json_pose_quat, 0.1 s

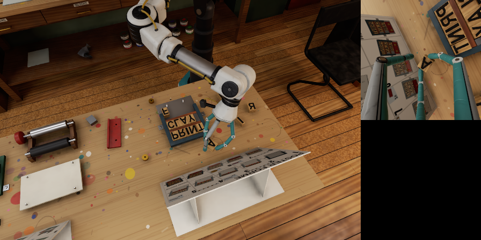R 424 -691 70, -5 -42 -91, 11 90 -42, 47, tips 0 -29 200, 26 15 199, -26 15 200. Base. Camera 559 -1060 839, -32 44 -84, 83 55 -3
{"arm": {"position": [0.424, -0.691, 0.070], "rotation": [0.014, -0.058, -0.975, 0.215], "gripper": 0.047, "thumb": [0.000, -0.029, 0.200], "index": [0.026, 0.015, 0.199], "middle": [-0.026, 0.015, 0.200]}, "base": [0.000, 0.000, 0.000]}

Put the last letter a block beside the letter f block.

{"arm": {"position": [0.382, -0.678, 0.071], "rotation": [0.023, -0.100, -0.972, 0.209], "gripper": 0.032, "thumb": [0.000, -0.030, 0.200], "index": [0.023, 0.014, 0.199], "middle": [-0.022, 0.014, 0.199]}}
